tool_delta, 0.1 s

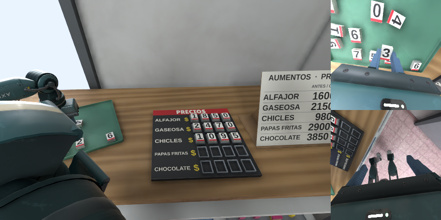R 335 234 113, 0 100 0, 76 0 -64, 110. L -361 447 416, 0 100 2, 94 -1 35, 27. Base. Head 40 40. Camera 508, 0 64 77, 100 0 0

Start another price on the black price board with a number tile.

R500500500 L473552492500500505473 B500500500
